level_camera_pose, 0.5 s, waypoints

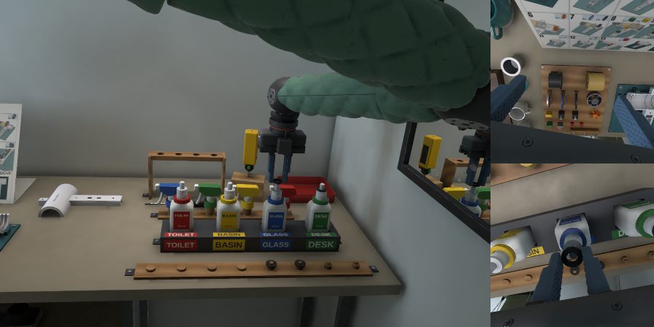R 108 395 966, 0 100 0, 99 0 11, 25. L -959 276 1049, 0 100 0, 100 0 -8, 110. Base. Camera 1383, 2 35 94, 100 -7 0
R527599492500600500599500511025 L260569512500600500600500492110 B500500500

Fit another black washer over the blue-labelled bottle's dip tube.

R527604491500600500599500511040
